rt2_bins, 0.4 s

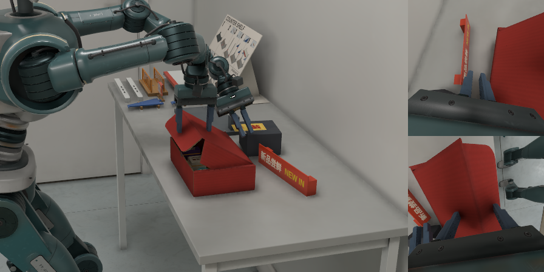R 459 -4 932, -4 0 -100, -100 0 4, 75. L 628 30 892, 25 -57 -78, -95 -1 -30, 16. Base. Camera -7 -1733 1594, 26 90 -36, 96 -27 1

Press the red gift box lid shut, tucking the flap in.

0 129 128 128 128 128 128 82 122 128 106 128 128 126 219 128 128 128
